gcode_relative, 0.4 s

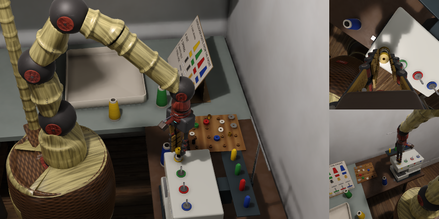R 393 -210 275, -1 1 -100, 31 -95 -1, 24. Base. Camera -168 -1185 1521, 33 65 -69, 89 -46 0

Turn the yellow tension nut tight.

G91 G1 X-0.7 Y0.1 Z-0.9 A-0.4 B0.3 C-47.7 S21.4
